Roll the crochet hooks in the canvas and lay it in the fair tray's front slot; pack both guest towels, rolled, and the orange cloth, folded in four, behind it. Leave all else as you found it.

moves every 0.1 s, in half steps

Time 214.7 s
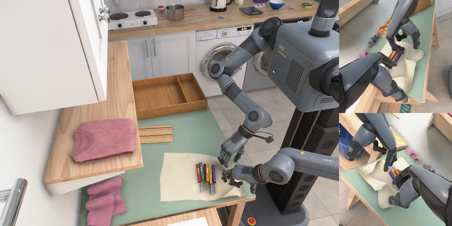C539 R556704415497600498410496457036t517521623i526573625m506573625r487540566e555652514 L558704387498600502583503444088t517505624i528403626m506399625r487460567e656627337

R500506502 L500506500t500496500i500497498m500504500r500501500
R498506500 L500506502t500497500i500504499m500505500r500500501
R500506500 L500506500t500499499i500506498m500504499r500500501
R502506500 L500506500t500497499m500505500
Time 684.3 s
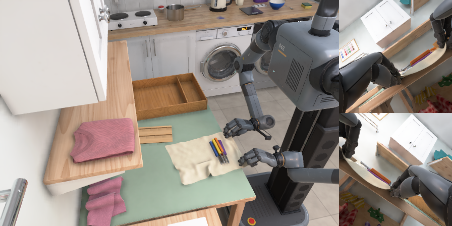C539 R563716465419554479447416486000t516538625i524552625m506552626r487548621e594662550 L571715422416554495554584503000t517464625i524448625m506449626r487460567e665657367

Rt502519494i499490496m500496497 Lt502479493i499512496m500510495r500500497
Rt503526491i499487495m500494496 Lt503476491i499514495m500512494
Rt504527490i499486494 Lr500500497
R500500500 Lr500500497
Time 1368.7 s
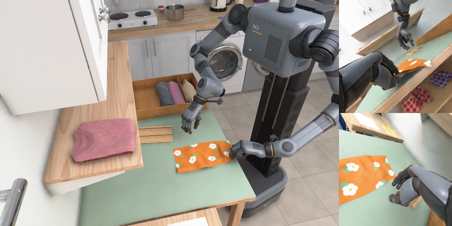C539 R517700463501600500424500434025t517526624i525568625m506568625r487540566e534652571 L562712431437577509577564492000t517459622i524443624m506444623r486457556e682659459

R465506488505494493500
R468508485506494495500
R472512483506494495500
R476512480504494496500
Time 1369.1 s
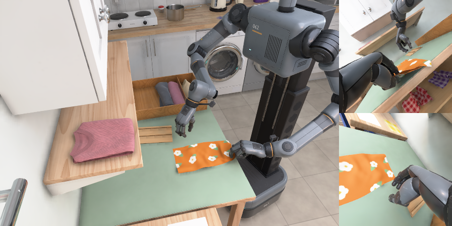C539 R510702459505600504428506431025t517526624i525568625m506568625r487540566e530649566 L562712431437577509577564492000t517459622i524443624m506444623r486457556e682659459

R478510482504494496500
R482510486
R487508487502498498500
R491506491502498498500
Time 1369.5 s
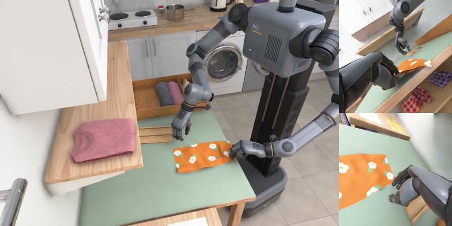C539 R507704456507600507430510429025t517526624i525568625m506568625r487540566e529648561 L562712431437577509577564492000t517459622i524443624m506444623r486457556e682659459

R493504495
R498502496500498500500
hold
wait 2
R498500500
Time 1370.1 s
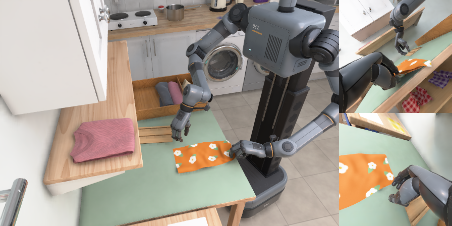C539 R506705456507600507431510429025t517526624i525568625m506568625r487540566e528648560 L562712431437577509577564492000t517459622i524443624m506444623r486457556e682659459

R498502498
R495504494502500500500
R493504493502500502500
R493504493502500502500
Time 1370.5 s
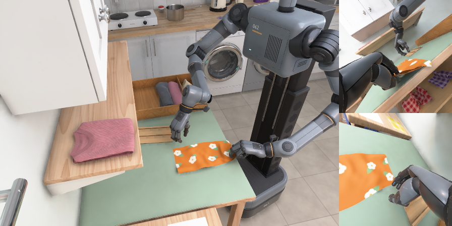C539 R505705455507599508431510429025t517526624i525568625m506568625r487540566e528648559 L562712431437577509577564492000t517459622i524443624m506444623r486457556e682659459

R493506495502500502500
R493506495
R493504493500500502500
R493504493502500502500
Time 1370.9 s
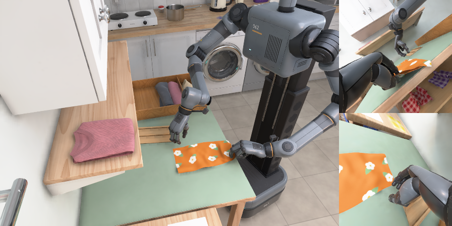C539 R503707453506599509430510429025t517526624i525568625m506568625r487540566e528648556 L562712431437577509577564492000t517459622i524443624m506444623r486457556e682659459

R495506492502500502500
R493506493502500502500
R493506493502500502500
R495506494502500502500
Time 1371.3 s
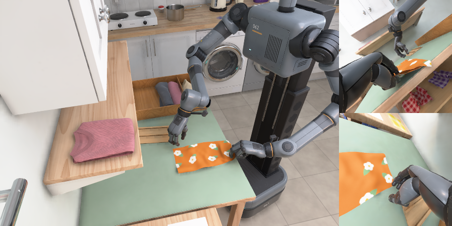C539 R502708452504599511430511429025t517526624i525568625m506568625r487540566e528648554 L562712431437577509577564492000t517459622i524443624m506444623r486457556e682659459

R496508496502500504500
R498510496
R500510498
R500510500
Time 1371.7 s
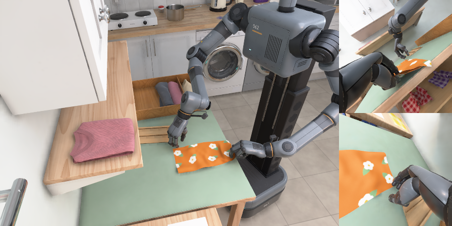C539 R501710451503599512430511429025t517526624i525568625m506568625r487540566e529648552 L562712431437577509577564492000t517459622i524443624m506444623r486457556e682659459

R500510500
R500510500
R500508500
R500506500
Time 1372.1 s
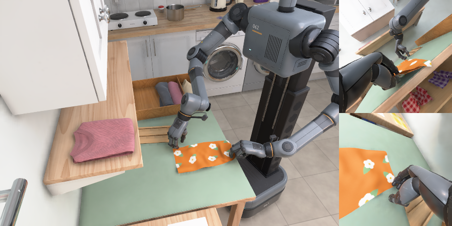C539 R501712451503599512430511429025t517526624i525568625m506568625r487540566e529649552 L562712431437577509577564492000t517459622i524443624m506444623r486457556e682659459

R500504500
R500504500
hold
hold
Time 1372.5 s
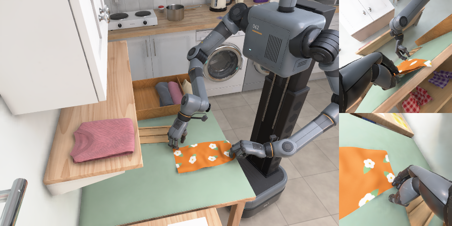C539 R501713451503599512430510429025t517526624i525568625m506568625r487540566e529649552 L562712431437577509577564492000t517459622i524443624m506444623r486457556e682659459

R500502502
hold
R500502500502498500500i500500499
R500504500
R500504498
hold
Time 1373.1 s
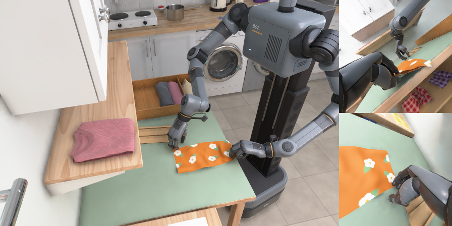C539 R501713451502599513431511429025t517526624i525567624m506568625r487540566e529649551 L562712431437577509577564492000t517459622i524443624m506444623r486457556e682659459

R498502496
R495502494
R493502493i500501501
R493502493
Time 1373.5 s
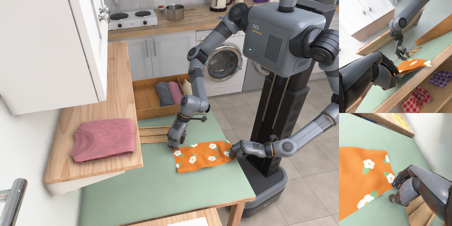C539 R500713450503599513431511429024t517526624i525565624m506568625r487540566e529648550 L562712431437577509577564492000t517459622i524443624m506444623r486457556e682659459

R491502493i500503502
R489502491
R489502491i500505501
R489502491i501506501e495492490
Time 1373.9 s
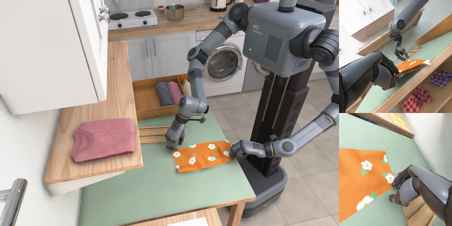C539 R499713448502599513431511428024t517526624i525565625m506568625r487540566e529648548 L562712431437577509577564492000t517459622i524443624m506444623r486457556e682659459

R489502493
R491504495
R494504497i500505501
hold
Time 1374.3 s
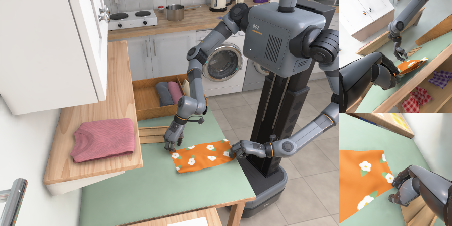C539 R497713447502599513431511428025t517526624i525567625m506568625r487540566e528647546 L562712431437577509577564492000t517459622i524443624m506444623r486457556e682659459

R498504498
hold
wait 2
R500502500
R500498500i501506501
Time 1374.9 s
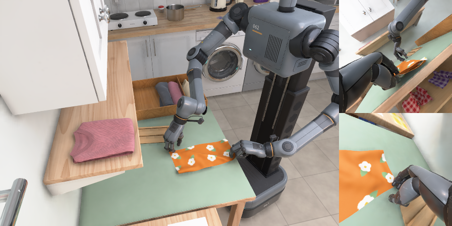C539 R497713446502599513431511428025t517526624i525567625m506568625r487540566e528647546 L562712431437577509577564492000t517459622i524443624m506444623r486457556e682659459

R500494500
R498490500i500503500
R498486500i500498500
R500484500i500496499
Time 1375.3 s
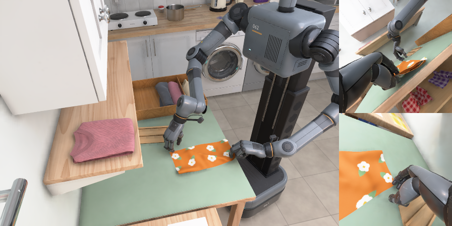C539 R496711446503599513431511429027t517526624i526572625m506568625r487540566e528646546 L562712431437577509577564492000t517459622i524443624m506444623r486457556e682659459

R502482500i500496499
R500480500498500502500
R500482500
R502484502498502500500t500499500i500501500m500501500
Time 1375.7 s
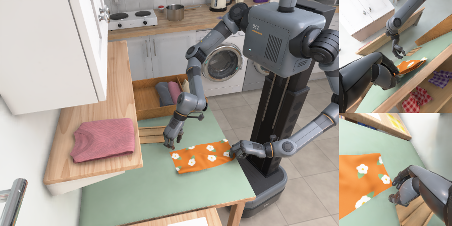C539 R497707446502599512431510429025t517526624i525568624m506568625r487540566e527646547 L562712431437577509577564492000t517459622i524443624m506444623r486457556e682659459

R509482505496504500500
R515482510494504503500m500501500
R526482517494506505500t500499500m500501500
R536484520492506505500t500498500i500501500m500502500
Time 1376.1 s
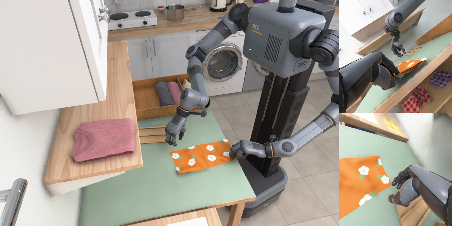C539 R500703448500600508428506431028t517525624i526569625m506569625r487540566e528647552 L562712430437577509577564492000t517459622i524443624m506444623r486457556e682659459

R545484524492506503500m500501500e508510537
R551484527492504503500i500502500m500502500e508510537
R555486528494504503500m500501500e514514537
R559490528494506503500t500498500i500502500m500502500e518518534
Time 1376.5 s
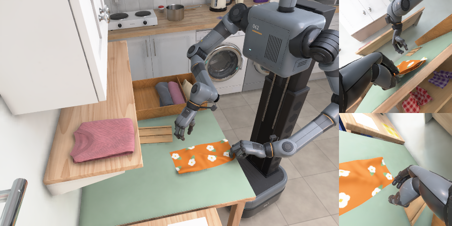C539 R511700454498600502425500433031t517523624i526571625m506571625r487540566e530650561 L562712431437577509577564492000t517459622i524443624m506444623r486457556e682659459

R559490526492506505500
R559492522492506505500t500498500i500502500
R554494518494506503500i500501500m500501500
R550498513494504503500t500498500i500501500m500502500
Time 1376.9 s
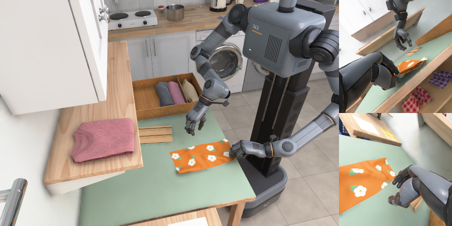C539 R523698459495600497422494437035t517521624i526573625m506572625r487540566e535654567 L562712431437577509577564492000t517459622i524443624m506444623r486457556e682659459

R547502509494504505500i500501500
R547504507496506504500t500498500i500502500m500502500
R547504503496506504500e518514496
R548506499497506506500t500498500i500502500m500501500e517512492
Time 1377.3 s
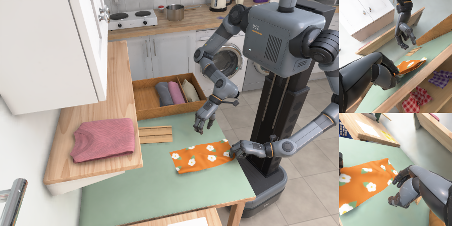C539 R534698460491599493420489441038t516519624i526574625m506575625r487540566e540658567 L562712431437577509577564492000t517459622i524443624m506444623r486457556e682659459

R546508499497506506500i500501500
R546510497494506505500t500498500i500502500m500502500
R546512495494506505500i500501500
R547514491497506506500t500498500i500502500
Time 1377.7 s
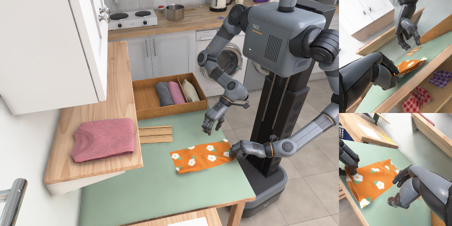C539 R544700460486599490418483445042t516518624i526576625m506576625r487540566e546662565 L562712431437577509577564492000t517459622i524443624m506444623r486457556e682659459

R547516489497506506500i500501500
R547518489496506504500i500501500m500501500
R543518487496504504500i500501500
R537516488496504504500t501499500m500502500e518510478
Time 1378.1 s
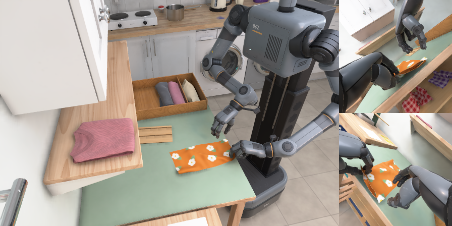C539 R554704457481598488417478449044t516516624i526577625m506577625r487540566e552665560 L562712430437577509577564492000t517459622i524443624m506444623r486457556e682659459

R529514489496504502500i500501500
R525512491496502502500t500499500
R517510494498502502500
R514506495
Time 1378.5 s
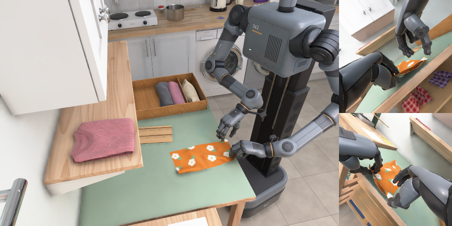C539 R559707455479597486416475452046t517515624i526578625m506579625r487540566e555667557 L562712431437577509577564492000t517459622i524443624m506444623r486457556e682659459

R506504497
hold
R500500500
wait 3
R500502500
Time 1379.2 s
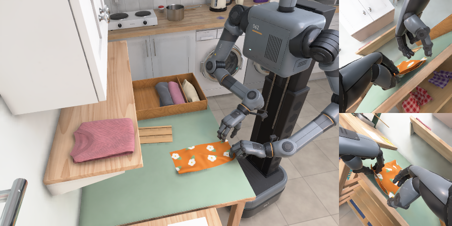C539 R560707454479597486416475452046t517515624i526578625m506579625r487540566e556667556 L562712431437577509577564492000t517459622i524443624m506444623r486457556e682659459

R500506500
R500508498498500502500
R502508498m500499500
R502510500
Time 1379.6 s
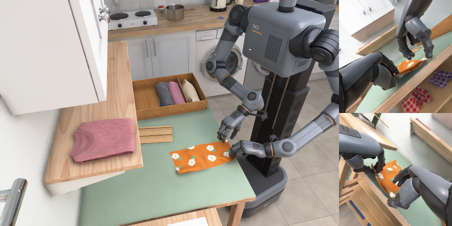C539 R560709454478596486416474452046t517515624i526578625m506579625r487540566e556667556 L562712431437577509577564492000t517459622i524443624m506444623r486457556e682659459

R500512500t500502500i500499500
R500512498t500501500
R502512498m500499500
R502512498
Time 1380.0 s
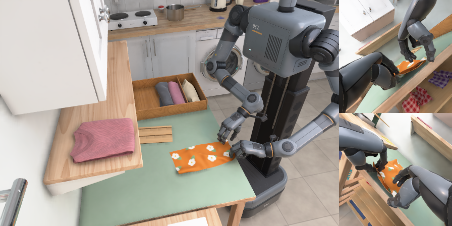C539 R560711454478596486416474452045t517516624i526577625m506578625r487540566e557668556 L562712431437577509577564492000t517459622i524443624m506444623r486457556e682659459

R500510498498500502500
R500510500i500499500
R500510500
R502510498
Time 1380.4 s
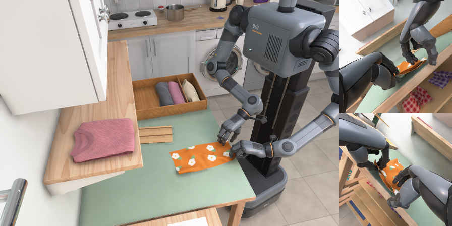C539 R560713453477596485416473452044t517516624i526577625m506577625r487540566e557668556 L562712431437577509577564492000t517459622i524443624m506444623r486457556e682659459

R502510498
R500510500t500501500m500499500
R500508500
R500506500
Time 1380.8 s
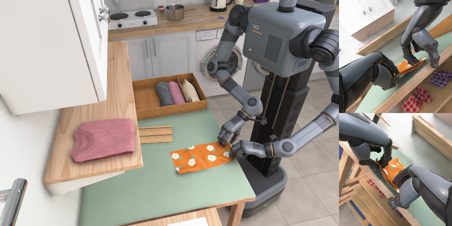C539 R560716453477596485416473452043t517517624i526577625m506577625r487540566e558668555 L562712431437577509577564492000t517459622i524443624m506444623r486457556e682659459

hold
R500502500500500500500
hold
R500502498500500500500
Rm500499500
R500502500
hold
R500502500500500500500t500501500i500499500 L502500500
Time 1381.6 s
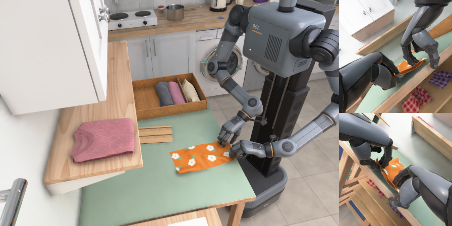C539 R560716453476596485417472453043t517517624i526577625m506577625r487540566e558668555 L562712431437577509577564492000t517459622i524443624m506444623r486457556e682659459

R502502500498500502500t500502500i500498500m500498500
Rt500504500 L504500500
R504502500498500502500t500502500 L504500500
R506504499498500504500t500503500i500499500e496498496 L506502501
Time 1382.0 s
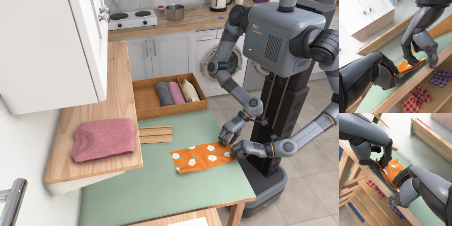C539 R561716453474595483417469453039t517520624i526575625m506576625r487540566e558668555 L563712431437577509577564492000t517459622i524443624m506444623r486457556e683659459

R506504501496500504500t500507499i500496500m500495499r500500498 L508502501
R506502501497498506500t500502500m500495500r500500501 L508500499
R506504501497498506500t500503500i500498500m500498500r500500501 L508500501
R508504499497500506500t499500500i500499500m500499500 L510502501
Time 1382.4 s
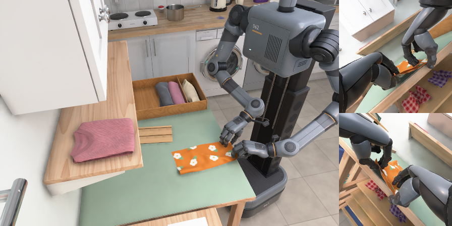C539 R562716453469593480419464453032t517524624i526571625m506574625r487540567e558668554 L565712431437577509577564492000t517459622i524443624m506444623r486457556e684658460

R508504499497500506500t500503500i500496500m500495500 L510502501
R508504501495500509500m500495500 L510500501
R506504501493500511500t500503500i500495500m500495500 L508500499
R508504501493500511500m500494500 L508502499
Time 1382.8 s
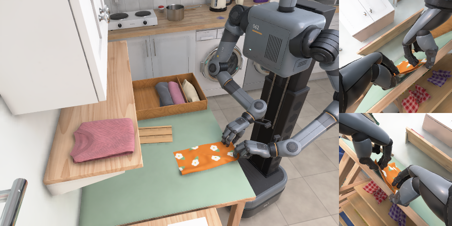C539 R563716453463590476422456455025t517527624i525567625m506571625r487540567e559668554 L567712431437577509577564492000t517459622i524443624m506444623r486457556e685657461

R508504501493500513500i500499500m500498500 L508502501
R508504501493500513500t501508498i500496499m500496498r500500498 L508502501
R508504501491500513500t501514496i499493498m500493497r500500497 L508502501
R508504501491500513500t501515496i499492498m500492498r500500497 L508502501
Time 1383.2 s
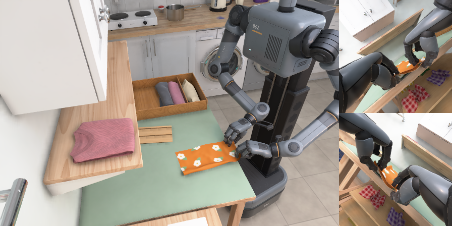C539 R565717453454584471427445458010t517537621i525563624m506565623r487541565e561669552 L569713431437577509577564492000t517459622i524443624m506444623r486457556e686657462

R508502501493500513500m500495499r500500497 L508502501
R506504501493500515500i500495499m500496499r500500497 L506502499
R506504501492500515500t501503499i500495499m500496499r500500497 L506502499
R506502501495500509500t500503499r500500497 L506502499
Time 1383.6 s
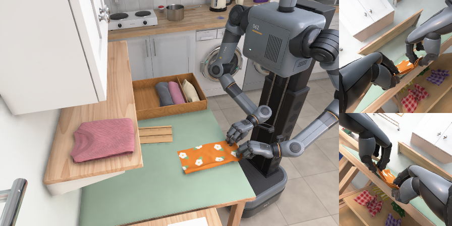C539 R566717453445577466434436462002t518542620i525560623m506562623r487541561e563669550 L571713431437577509577564492000t517459622i524443624m506444623r486457556e686656462

R504502500496500504500i500495499m500496499r500500497 L504502500
Rt500504499 L504502500
R500500500i500495499r500501498
R500498500m500496499 L502502500
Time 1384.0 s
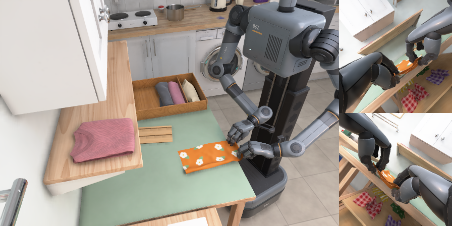C539 R567717453444576466434435462000t518542620i525558624m506560622r487541558e563669550 L571714431437577509577564492000t517459622i524443624m506444623r486457556e687656463

Rt500505499i500495499r500501499 L502502500
R500498500r500501499
Ri500495498m500496499r500501499 L502500502
R500498500502500500500t501506498i499494498
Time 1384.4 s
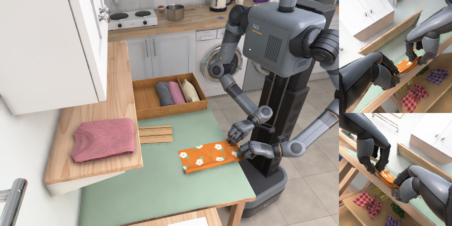C539 R567716453444576466434435462000t518542621i525558624m506559623r486542557e563669550 L572714431437577509577564492000t517459622i524443624m506444623r486457556e687656463

L500500500
Rt501507498m500496499
hold
Ri499493498
Rm500495498
Rt501508497
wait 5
R502500500
R502498500
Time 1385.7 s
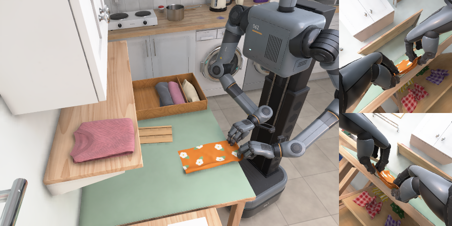C539 R567716453444576466434435462000t518542621i524558624m506559623r486543557e563669550 L572714431437577509577564492000t517459622i524443624m506444623r486457556e687656463

R502496500 L502498500500500502500
R502494502500500498500
R502490502 L500496502
R502488502 L500494502
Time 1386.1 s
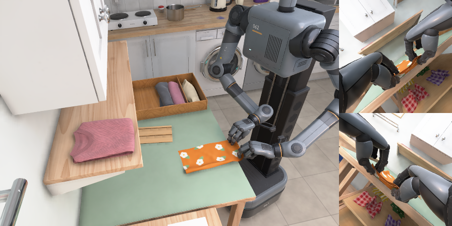C539 R567715453445577466434436462000t518542621i524558624m506558623r486543557e563669550 L572713431436576509576565492000t517459622i524443624m506444623r486457556e687656463

R502484500e492498497 L500492500
R500482500 L500488500
R498478500502500498500 L498484500500500498500
R496476500501500494500 L496480500500500496500
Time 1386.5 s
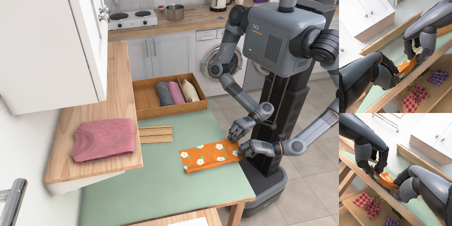C539 R568711453446577467433436461000t518542621i524558624m506558623r486543557e561669551 L572711431437577509576564492000t517459622i524443624m506444623r486457556e688655463

R492472499501500494500 L492474499497500494500
R490468497503500494500 L488468497499500492500
R485466495503500494500 L486464497499500492500e511486467
R481464496504502496500 L483462496499500494500
